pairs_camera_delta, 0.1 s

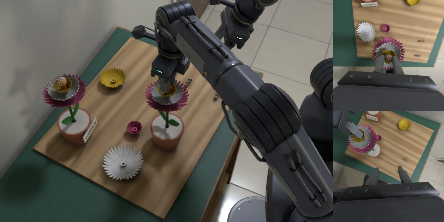R 132 -163 1109, -42 55 72, -2 -80 59, 54. L 3 -71 1063, -7 56 82, 48 -70 52, 24. Base. Camera 1087, 0 -59 -80

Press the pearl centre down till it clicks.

R: position x=+0 y=+0 z=+0 | L: position x=+0 y=+3 z=+4 rotation rx=-0.1 ry=+0.0 rz=+0.0 grip=+10 | base forward=+0 left=+0 turn_left=+0.0
